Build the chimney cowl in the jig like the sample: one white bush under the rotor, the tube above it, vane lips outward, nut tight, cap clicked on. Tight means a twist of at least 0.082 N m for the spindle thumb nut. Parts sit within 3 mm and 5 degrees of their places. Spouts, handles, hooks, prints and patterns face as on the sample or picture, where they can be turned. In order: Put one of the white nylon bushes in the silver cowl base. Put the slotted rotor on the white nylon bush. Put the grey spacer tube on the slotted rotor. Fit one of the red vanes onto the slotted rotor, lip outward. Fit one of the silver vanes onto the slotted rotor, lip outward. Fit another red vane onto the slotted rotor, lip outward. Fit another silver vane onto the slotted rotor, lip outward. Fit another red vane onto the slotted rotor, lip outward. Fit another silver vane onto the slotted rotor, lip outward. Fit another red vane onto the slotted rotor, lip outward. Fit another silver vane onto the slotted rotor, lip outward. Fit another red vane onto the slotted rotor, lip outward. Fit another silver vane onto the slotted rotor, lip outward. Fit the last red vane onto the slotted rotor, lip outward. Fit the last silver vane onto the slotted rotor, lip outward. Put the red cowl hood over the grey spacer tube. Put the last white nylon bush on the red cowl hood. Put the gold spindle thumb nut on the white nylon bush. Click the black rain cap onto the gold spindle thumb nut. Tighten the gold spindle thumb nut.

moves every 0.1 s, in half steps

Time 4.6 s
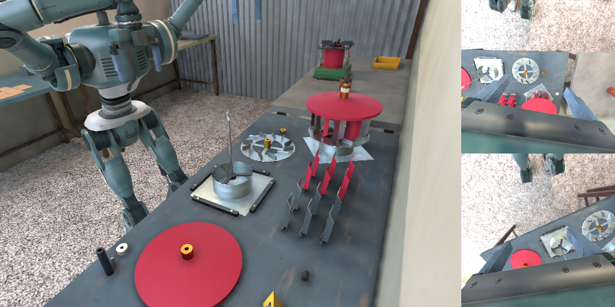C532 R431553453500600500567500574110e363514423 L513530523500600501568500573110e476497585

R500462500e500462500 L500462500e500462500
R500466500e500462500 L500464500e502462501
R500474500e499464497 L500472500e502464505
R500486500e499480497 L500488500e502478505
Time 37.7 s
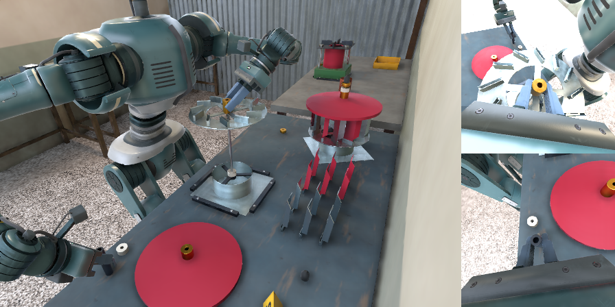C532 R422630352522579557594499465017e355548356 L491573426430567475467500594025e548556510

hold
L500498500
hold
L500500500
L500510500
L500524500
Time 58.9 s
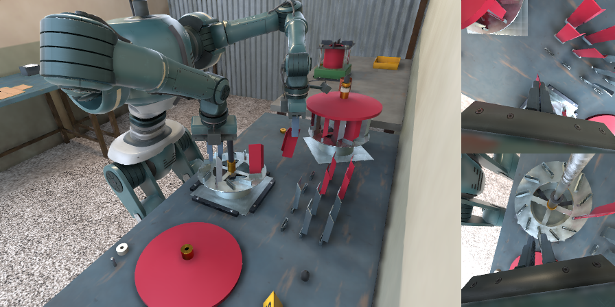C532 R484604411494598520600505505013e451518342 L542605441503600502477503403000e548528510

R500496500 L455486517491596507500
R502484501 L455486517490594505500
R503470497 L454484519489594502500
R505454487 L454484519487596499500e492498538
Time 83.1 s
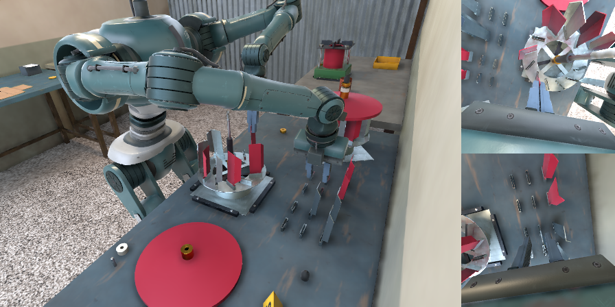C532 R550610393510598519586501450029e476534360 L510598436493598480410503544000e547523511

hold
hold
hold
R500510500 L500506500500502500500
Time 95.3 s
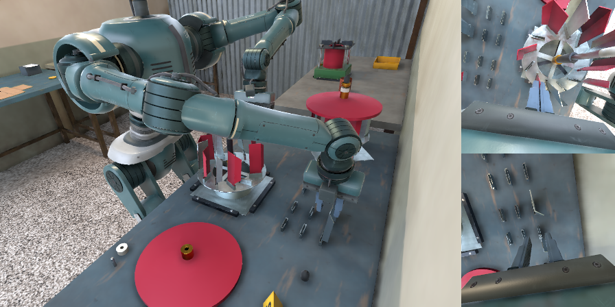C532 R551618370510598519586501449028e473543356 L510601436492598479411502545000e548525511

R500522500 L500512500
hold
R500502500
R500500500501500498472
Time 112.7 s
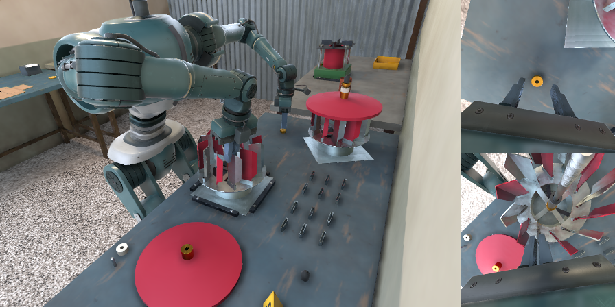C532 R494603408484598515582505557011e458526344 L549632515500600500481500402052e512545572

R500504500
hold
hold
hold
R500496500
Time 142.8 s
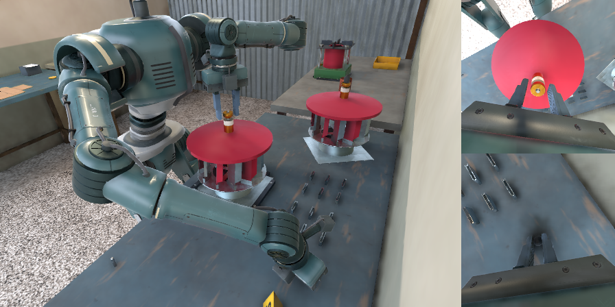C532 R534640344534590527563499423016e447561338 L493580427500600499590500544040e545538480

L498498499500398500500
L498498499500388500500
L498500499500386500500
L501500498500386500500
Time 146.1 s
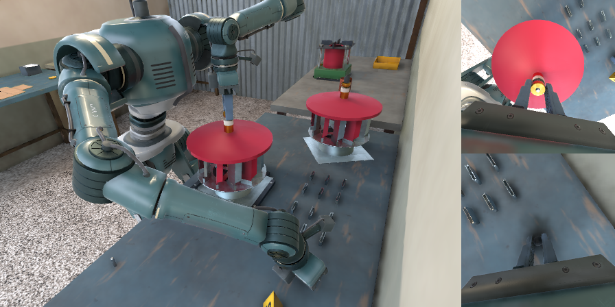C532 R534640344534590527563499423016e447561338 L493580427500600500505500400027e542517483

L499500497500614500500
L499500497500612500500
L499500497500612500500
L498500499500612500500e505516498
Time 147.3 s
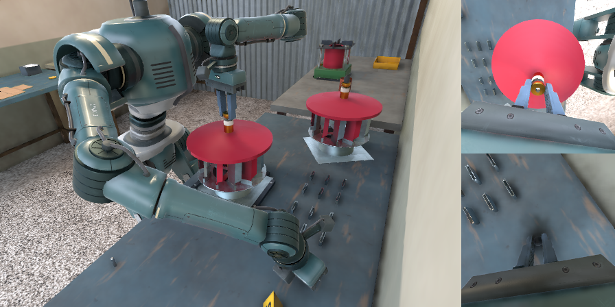C532 R534640344534590527563499423016e447561338 L493580426500600500441500581027e545532480

L497500501500614500500
L497500501500614500500
L497500501500614500500
L497500501500612500500
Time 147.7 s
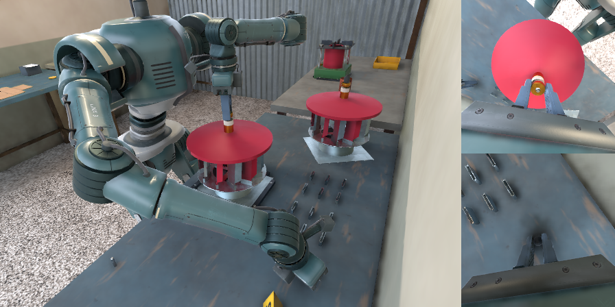C532 R534640344534590527563499423016e447561338 L493580427500600500523500597027e545535480

L499500504500612500500
L499500502500612500500
L499502502500610500500e503508503
L499500502500592500500
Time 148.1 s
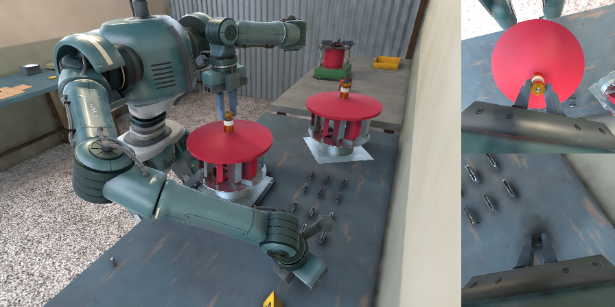C532 R534640344534590527563499423016e447561338 L493580427500600499588500548027e545538480

L499500502500566500500
L499500502500534500500
hold
hold
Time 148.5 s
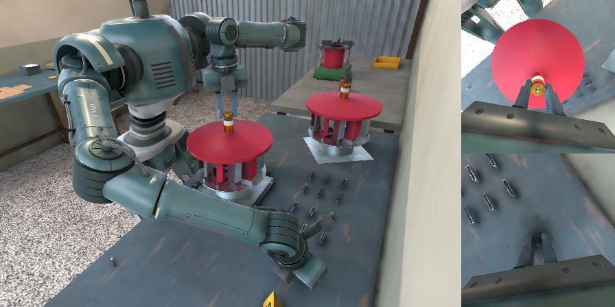C532 R534640344534590527563499423016e447561338 L493580427500600499598500519027e545538480

L499500502500500500513
hold
hold
hold
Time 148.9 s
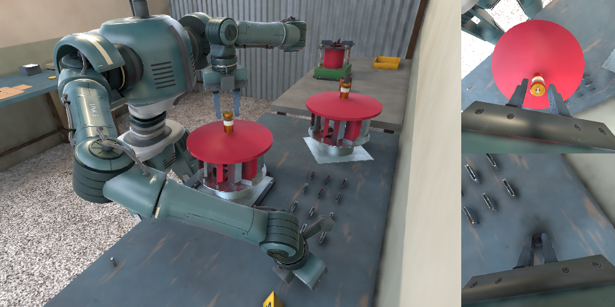C532 R534640344534590527563499423016e447561338 L493580427500600499598500519040e545538480

L500502500500496500500
L498502499500476500500
L498500499500450500500
L498498499500422500500
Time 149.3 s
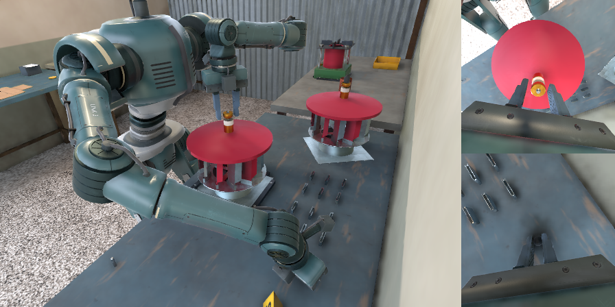C532 R534640344534590527563499423016e447561338 L492580427500600499593500537040e545538479

L498500499500398500500
L500500500500388500500
L501500498500386500500
L499500497499388502500
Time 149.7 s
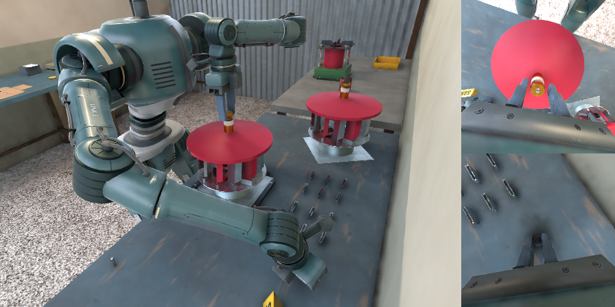C532 R534640344534590527563499423016e447561338 L492580427501600500537500593040e545535480

L499500497500388500500
L501500498500386500500
L501500498500388500500
L501500498500388500500
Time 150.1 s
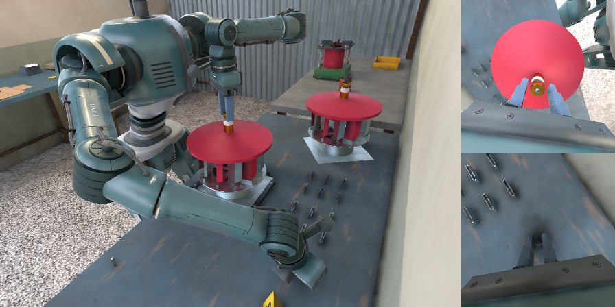C532 R534640344534590527563499423016e447561338 L492580426500600500455500589040e545532480

L501500498498386499500e497476503
L500500500500388500500
L502498501500388500500
L503500499500386500500
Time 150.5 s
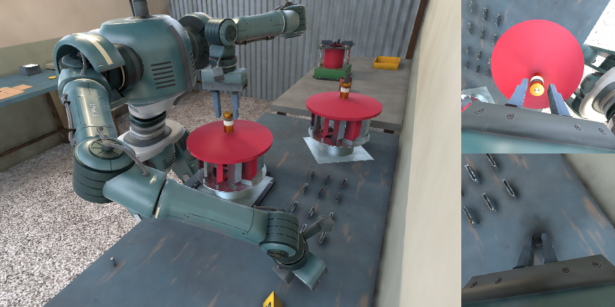C532 R534640344534590527563499423016e447561338 L492580426500600500403500524040e544528481

L503500499500388500500
L502500501500388500500
L502500501500388500500
L502500501498388499500
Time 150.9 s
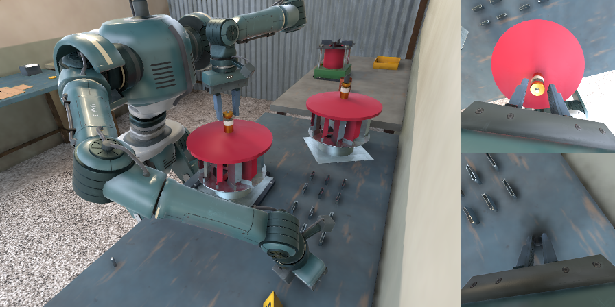C532 R534640344534590527563499423016e447561338 L493580426500600500418500443040e544524482

L501500503500388500500
L499500502499386502500e494470509
L502500501500386500500
L501498503500386500500
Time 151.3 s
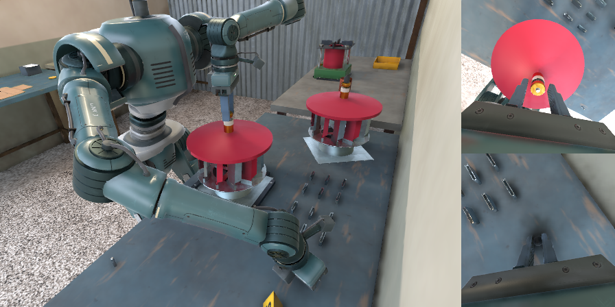C532 R534640344534590527563499423016e447561338 L493581427500600500489499401040e543518483

L499500502500390500500
L500500500500412500500
L500500500500436500460
L500500500500466500500
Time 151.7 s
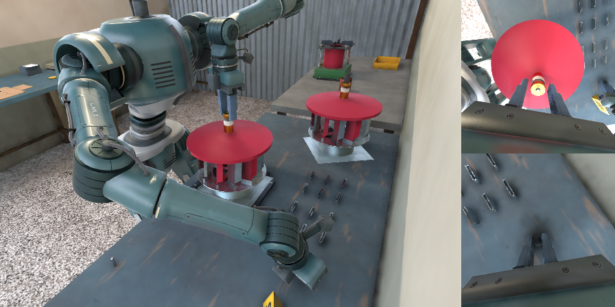C532 R534640344534590527563499423016e447561338 L493580427500600499553499415037e541513484

hold
hold
L499500502
hold
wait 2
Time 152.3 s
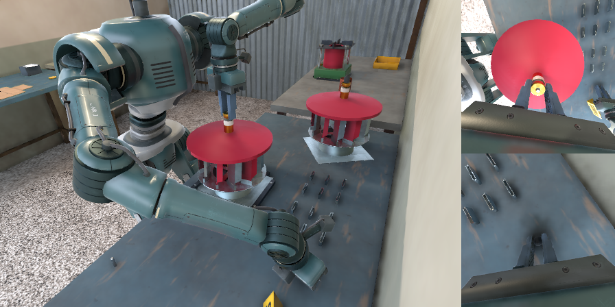C532 R534640344534590527563499423016e447561338 L493580427500600499557499418026e541513484

L500500500500524500507
L500500500500550500500
L500500500500578500500
L501500498500602500500
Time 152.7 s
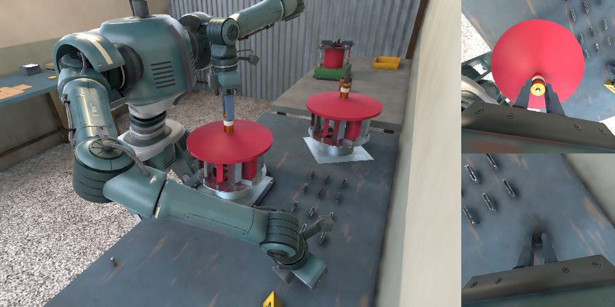C532 R534640344534590527563499423016e447561338 L493580427500600499516499401027e542516484

L499500497500612500500
L499500497500614500500
L499500497500614500500
L499500497500612500500
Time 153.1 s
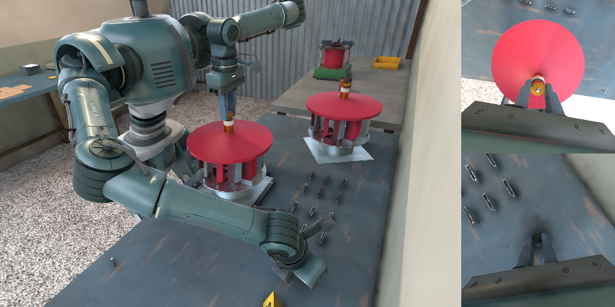C532 R534640344534590527563499423016e447561338 L493580426499600500436499423027e544522483

L498500499500612500500
L496500499500614500500
L496500499501614498500e501516492
L496500499500614500500
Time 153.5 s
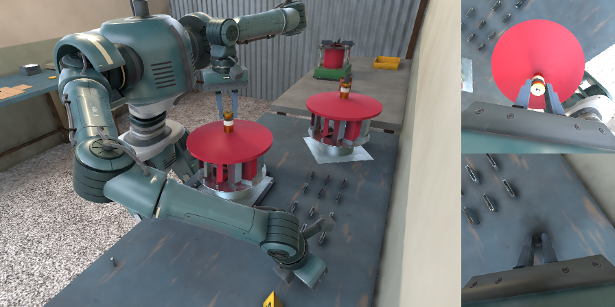C532 R535640344534590527563499423016e447561338 L493581426500600500400500498027e544526481

L496500499500612500500
L496500500500614500500
L496500500500614500500e501512496
L496500500500612500500
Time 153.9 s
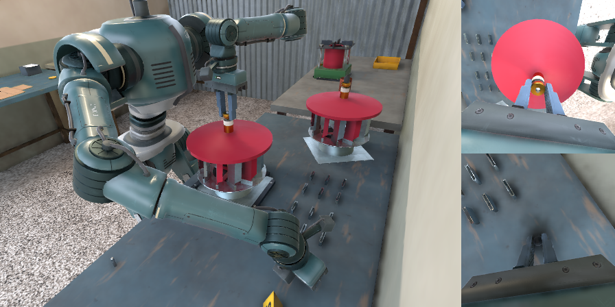C532 R534640344534590527563499423016e447561338 L493581426500600500433500574027e545530480

L497500503500614500500
L497500503500612500500
L497500503500612500500
L497500503500614500500
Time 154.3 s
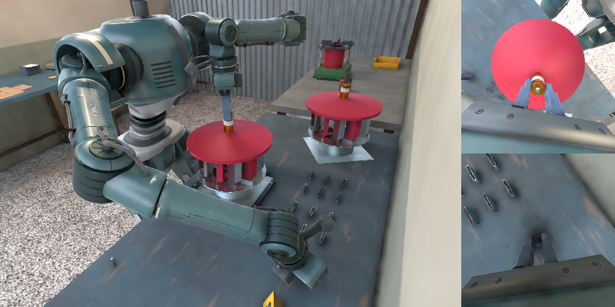C532 R534640344534590527563499423016e447561338 L493581427500600500511500599027e545534480

L497500503500614500500
L497500503500614500500
L499500504500612500500e500508500
L499500504500612500500
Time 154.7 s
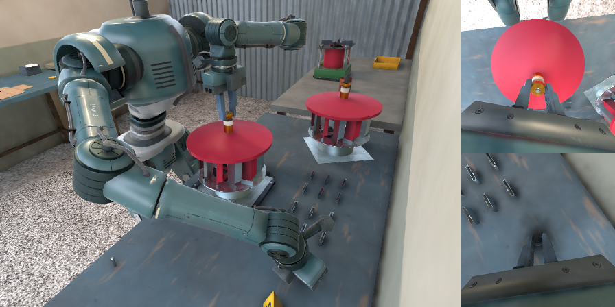C532 R534640344534590527563499423016e447561338 L493581427500600499582500557027e545537479

L499500504500590500500
L499500504500566500500
L499500504500536500500
hold
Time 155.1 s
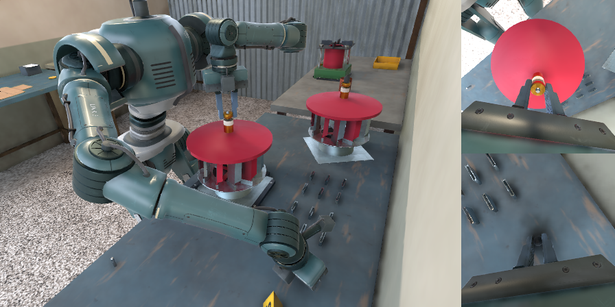C532 R534640344534590527563499423016e447561338 L493581427500600499598500519027e545539479

hold
L497500503500500500513
hold
L499500502
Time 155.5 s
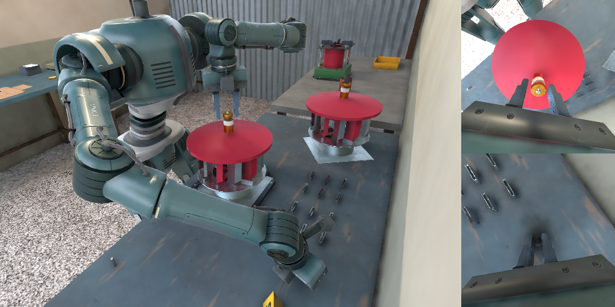C532 R534640344534590527563499423016e447561338 L492581427500600499598500519040e545539479

hold
L500500500500496500500
L500500500500476500500
L498500499500450500500
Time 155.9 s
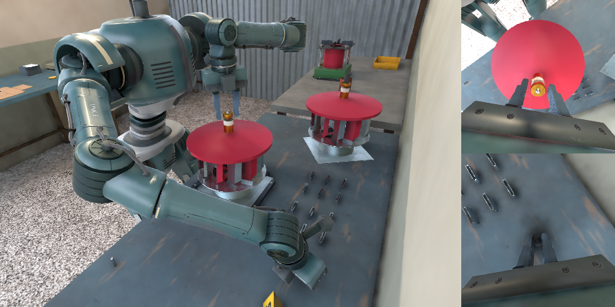C532 R534640344534590527563499423016e447561338 L492581427500600499595500531040e545539479

L498500499500422500500
L498500499499398502500
L499500497499388502500
L501500498500388500500
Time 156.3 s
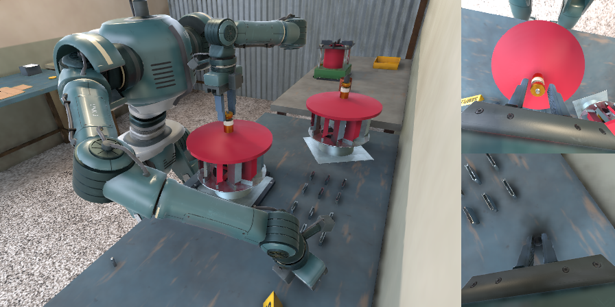C532 R534640344534590527563499423016e447561338 L492581427500600499547501588040e545537479

L499500497500386500500e499478502
L499500497500388500500
L501500498500388500500
L501500498499388502500
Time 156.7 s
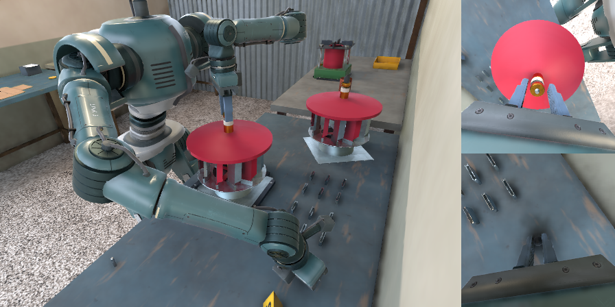C532 R534640344534590527563499423016e447561338 L492581426501600500465500594040e545533479

L501500498499386502500
L501500498500386500500
L503500499500386500500
L502500501500388500500
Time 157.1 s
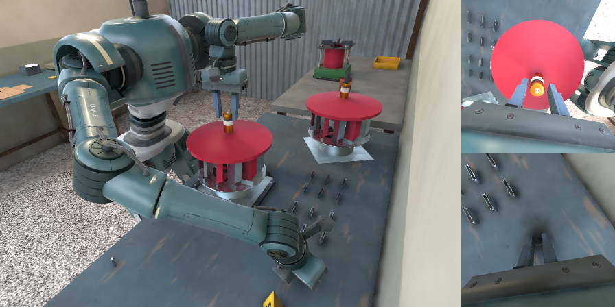C532 R534640344534590527563499423016e447561338 L492581426500600500406500535040e545529480

L502500501500388500500
L502500501500386500500e496476505
L503498499500388500500
L502500501500388500500
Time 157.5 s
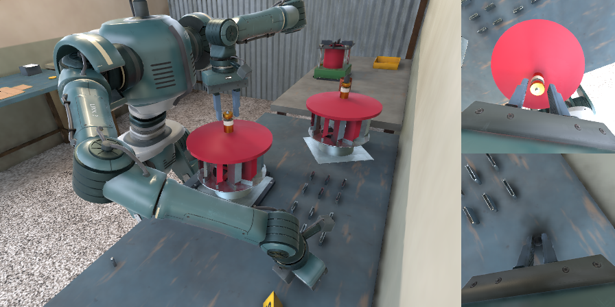C532 R534640344534590527563499423016e447561338 L493581426500600500412500452040e544525481

L502500501500386500500
L501500503500388500500
L500500500500388500500
L499500502500386500500
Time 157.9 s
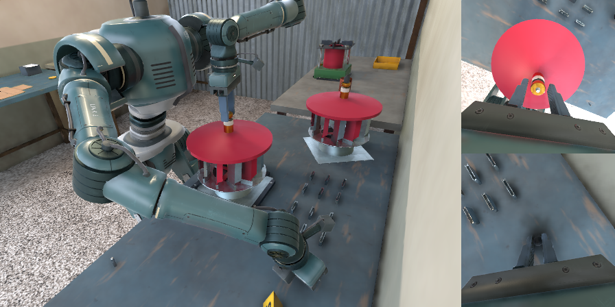C532 R534640344534590527563499423016e447561338 L493581426500600500479500402040e543520482

L499500502499386502500
L501500503500392500500
L501500503500412500500
L498500499500436500460
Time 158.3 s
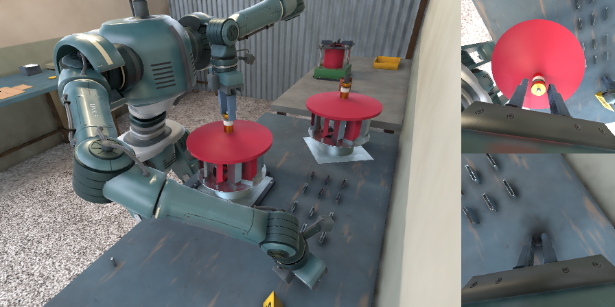C532 R534640344534590527563499423016e447561338 L493581427500600499549499413039e542516484

L500500500500466500500
L500500500500488500500
hold
hold
hold
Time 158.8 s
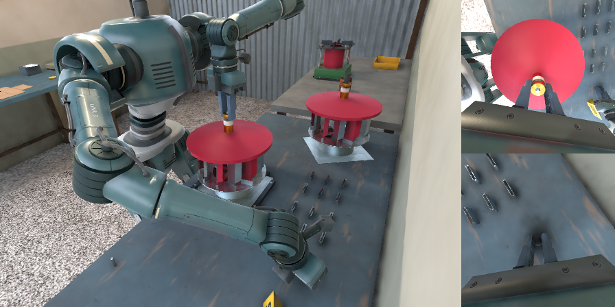C532 R534640344534590527563499423016e447561338 L493581427500600499558499418026e542515484

L499498502500524500507e500498500
L500498500500552500500
L500498500500582500500
L500498500500604500500
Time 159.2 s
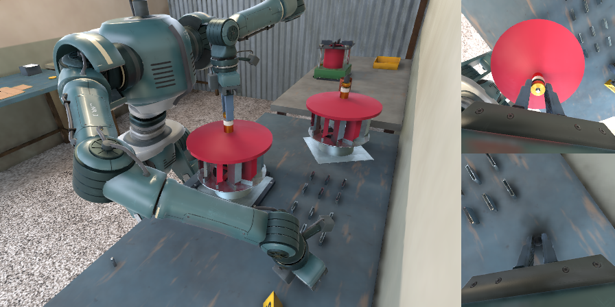C532 R534640344534590527563499423016e447561338 L493581427500600499515499401026e542516483

L498498499500612500500
L498498499500612500500
L498498499500612500500
L498498499500612500500
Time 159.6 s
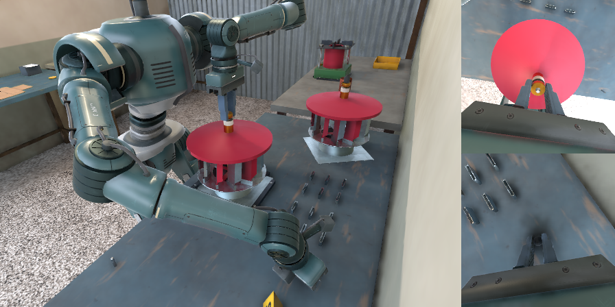C532 R534640344534590527563499423016e447561338 L493581426499600500436499423026e544522482

L498498499500614500500
L496498499500614500500
L496498499500612500500e500512494
L496500499500612500500
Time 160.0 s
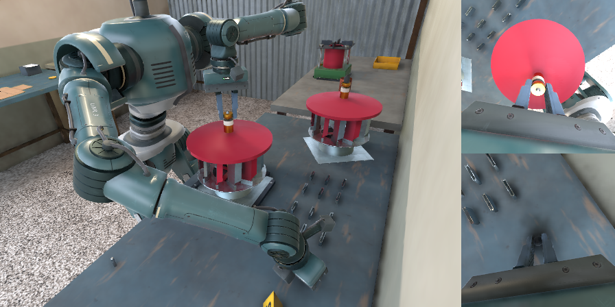C532 R535640344534590527563499423016e447561338 L493581426500600500400500498026e544527481

L496500499498614499500
L496500500498612499500
L496500500498614499500
L496500500498614499500
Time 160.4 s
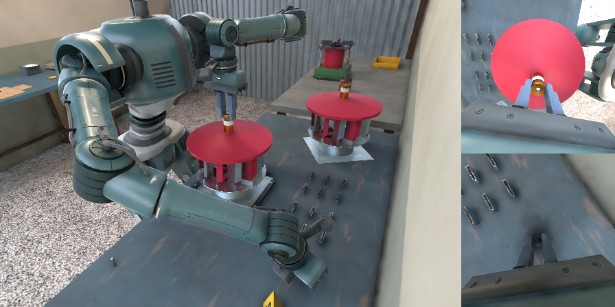C532 R535640344534590527563499423016e447561338 L493581426500600500433500575026e545531480

L496500500498614499500
L495500502498612499500
L495500502498612499500
L495500502498614499500
